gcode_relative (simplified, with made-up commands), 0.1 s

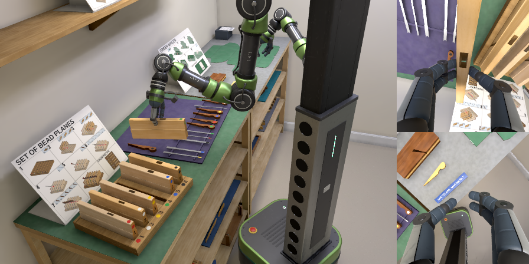R 503 -270 219, 34 -6 -94, -18 -98 0, 22, tips 0 -20 146, 12 19 147, -12 19 147. L 305 549 224, 15 7 -99, -64 77 -4, 16, tips 0 16 144, 12 -16 146, -12 -16 146. Base. Camera -811 1113 972, 69 -47 -55, -61 -79 -8

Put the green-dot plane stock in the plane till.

T1 G91 G1 X0.0 Y0.0 Z0.0 A0.0 B0.0 C0.0 S22.2
T2 G91 G1 X-12.4 Y19.1 Z2.4 A0.3 B0.5 C0.1 S0.8
